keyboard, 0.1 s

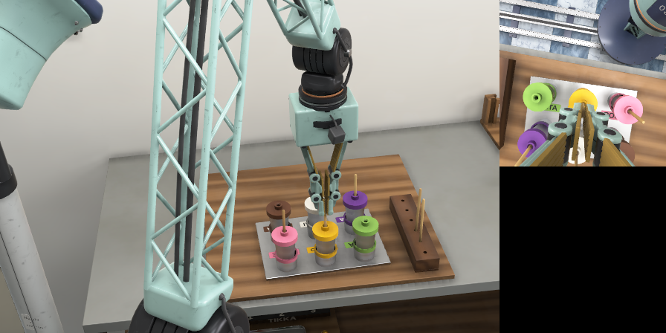R 91 875 1117, 0 100 -3, -99 0 -11, 4. Base. Camera 1047, -4 57 82, 100 7 0

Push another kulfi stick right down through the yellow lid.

> f4 x4
